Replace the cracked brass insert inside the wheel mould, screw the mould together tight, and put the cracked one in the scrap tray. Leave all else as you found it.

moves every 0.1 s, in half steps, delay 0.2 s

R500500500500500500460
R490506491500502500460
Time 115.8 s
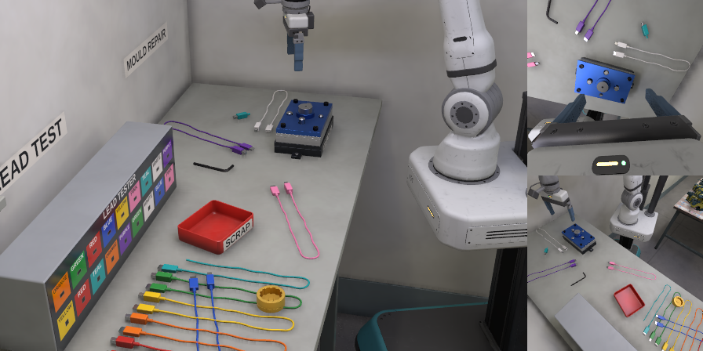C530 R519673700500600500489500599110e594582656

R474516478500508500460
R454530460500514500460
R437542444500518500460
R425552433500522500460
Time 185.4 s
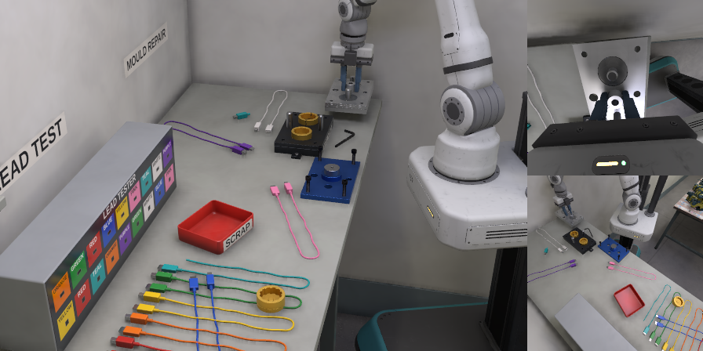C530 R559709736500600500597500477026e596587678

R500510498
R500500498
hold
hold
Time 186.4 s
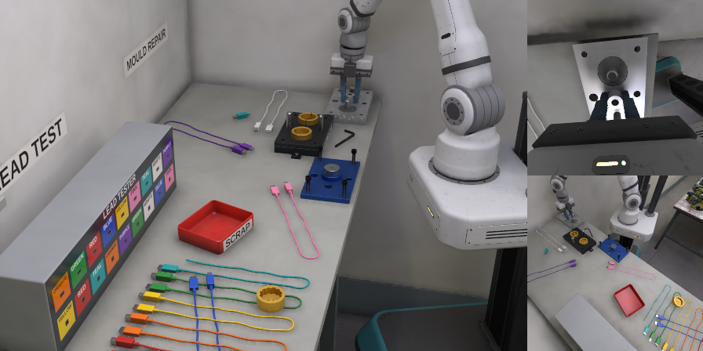C530 R559716736500600500597500477026e593590682

R500500498500500500500
hold
hold
hold
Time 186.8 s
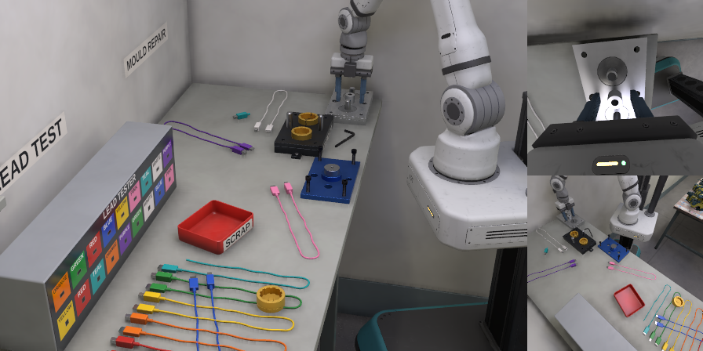C530 R559716736500600500597500477059e593590682

R500488500
R500466500
R499446498500496500500
R495436495500488500500
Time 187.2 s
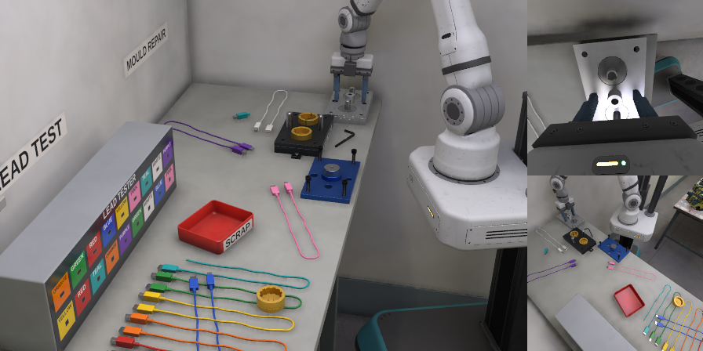C530 R559714736500600500597500477064e593589681

R488444489500468500500
R480462479500442500500
R471480468500418500500
R464492463500402500500
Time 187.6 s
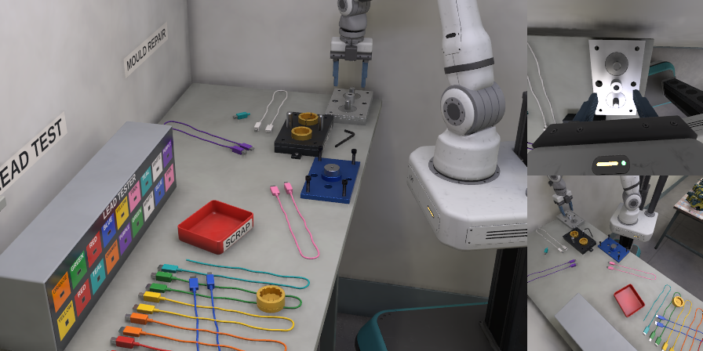C530 R558703734500600500600500493064e597586674

R462498460500394500500
R462502460500390500500
R462502460500390500500
R462500460500390500500
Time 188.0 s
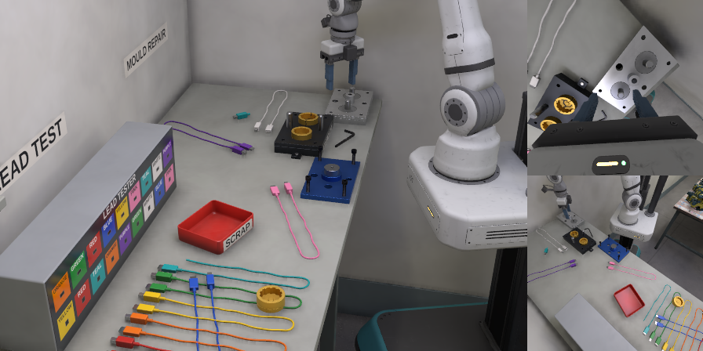C530 R550701726500600501581500559064e596585670

R462500460498390500500
R462500460498390500500
R462500460500390502500
R462500460500390502500
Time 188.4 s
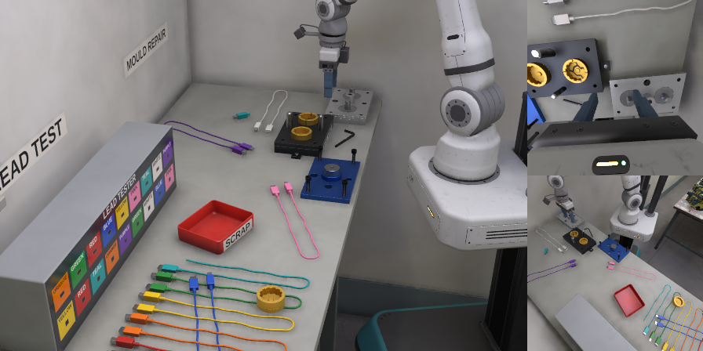C530 R542702718500600500514500599064e594584667

R463500458500392500500
R462500460500392500500
R464504461500396500500
R467512465498402500500
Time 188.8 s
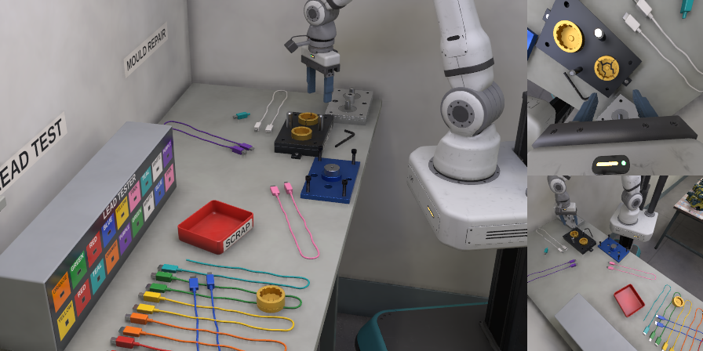C530 R534702709500600501440500580064e591584664

R473526473498424500500
R483544484500452502500
R492552492500476502500
R497548495
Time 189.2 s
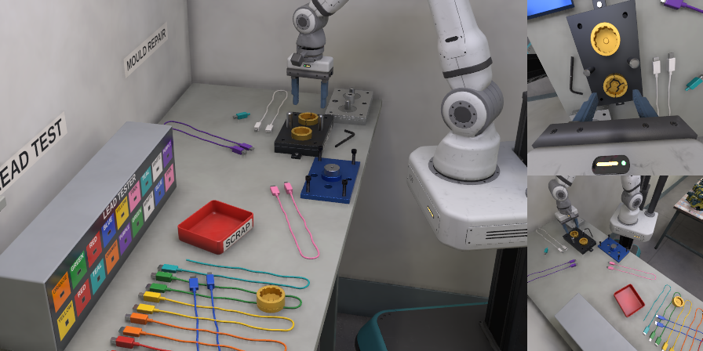C530 R528705703500600500405500530064e587585663

R500534500
hold
R500502500
hold
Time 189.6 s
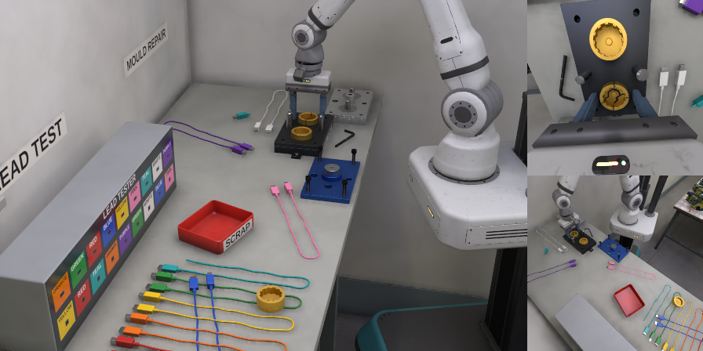C530 R528714702500600500403500524064e581588666

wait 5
R502500500500500500477
hold
R502500500
hold
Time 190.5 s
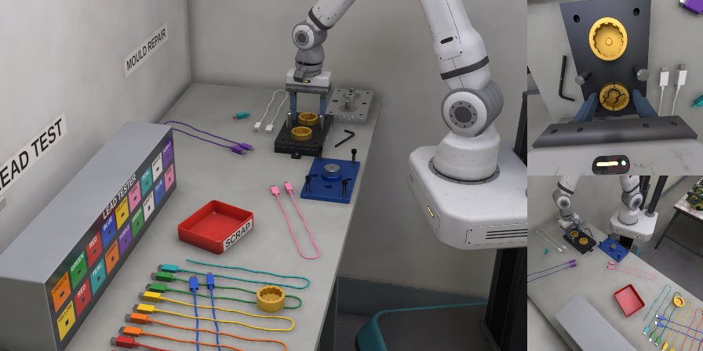C530 R528714702500600500403500524064e581588667

hold
hold
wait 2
R502474500
R500446498
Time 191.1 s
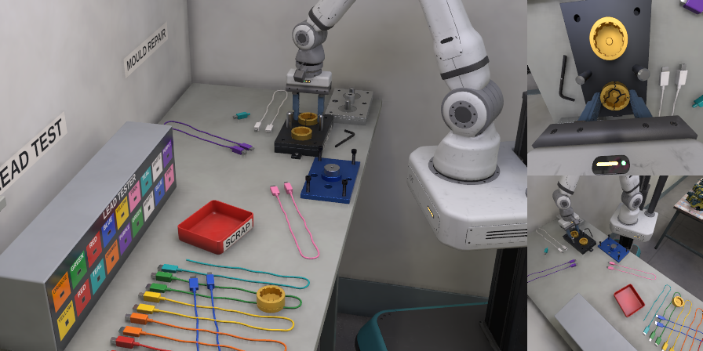C530 R528714702500600500403500524051e581588667

R499420498
R497412493
R489426477500502500500
R476448453500504500500
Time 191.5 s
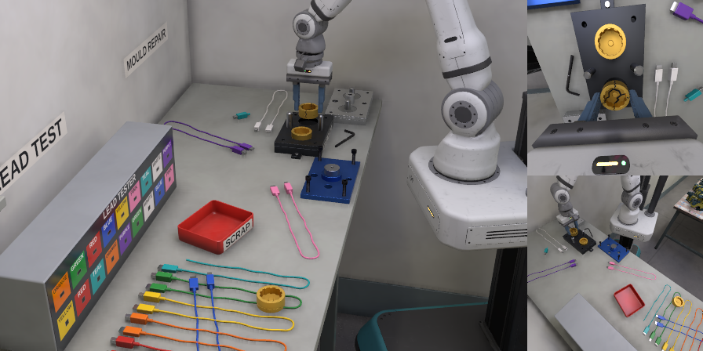C530 R528705702500600500403500524051e587585663

R459480420500506500500
R444500396500508500500
R439512383500510500500
R438514380500510500500
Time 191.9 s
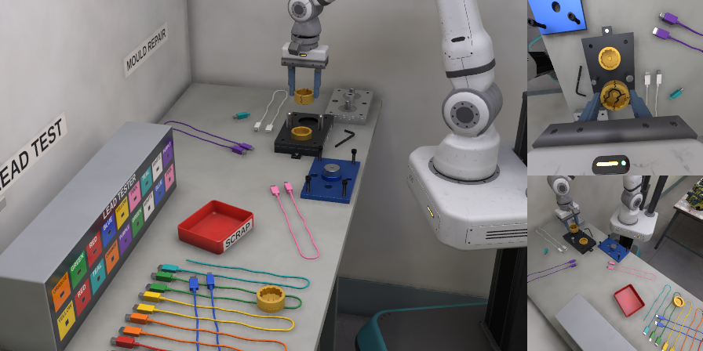C530 R523694693500600500404500527051e591583656

R440514381498510500500
R440514379498510500500
R438514380500510502500
R438514380500510502500
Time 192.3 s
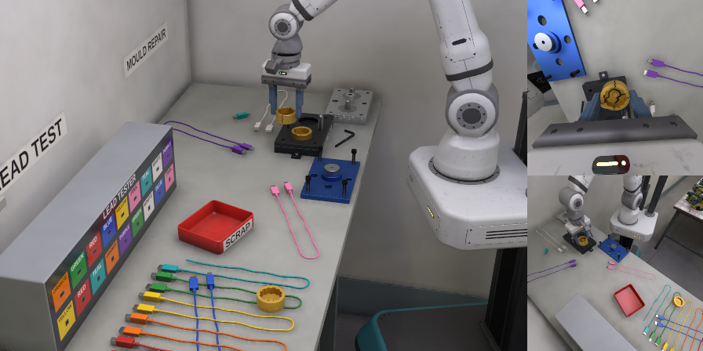C530 R511697668500600501406500533051e584584650

R438514380498510501500
R438514379498510500500
R438514379500512500500
R441516383500510500500
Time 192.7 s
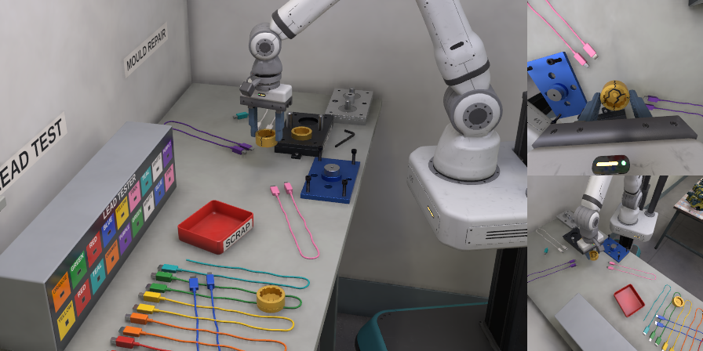C530 R498700643500600501408500540051e575588643

R450530406500508502500
R464546434498506501500
R482562465
R493570488
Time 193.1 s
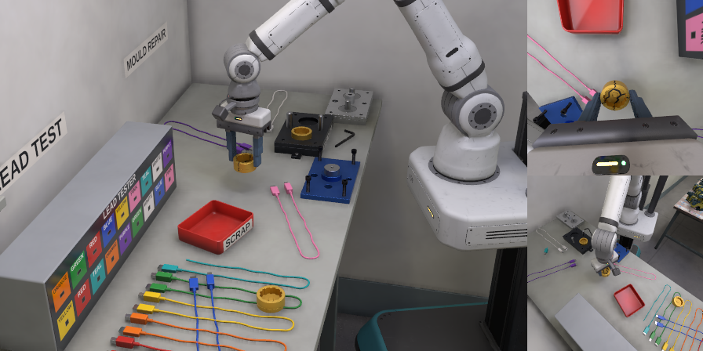C530 R487704620500600501411500546051e563594633

R499558498
R500538500
R502516500
hold
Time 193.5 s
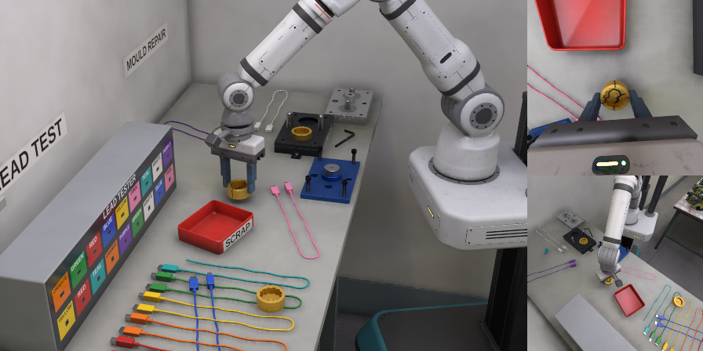C530 R484717615500600500412500548051e556600630

hold
hold
R500500502500500500517
hold
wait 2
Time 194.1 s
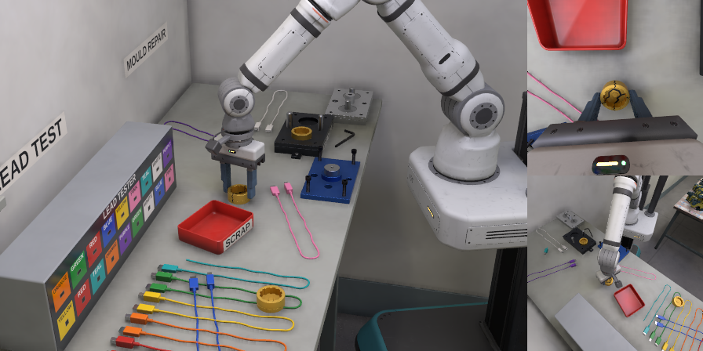C530 R484719615500600500412500547051e555601630

hold
hold
R500496498
R501480496
R502462492
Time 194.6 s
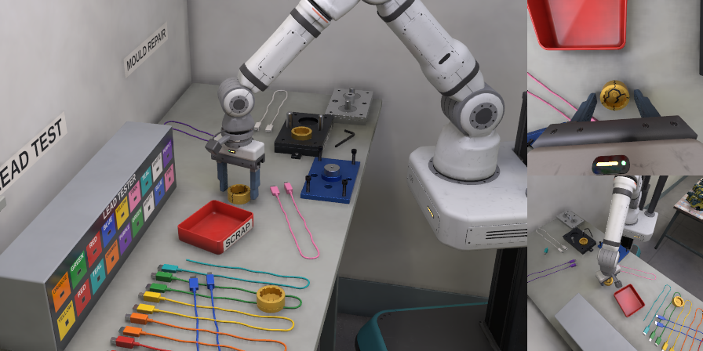C530 R484719615500600500412500547068e554601630

R505452479500502500500
R508458457500504500500
R514476423502506500500
R520494398500508500500
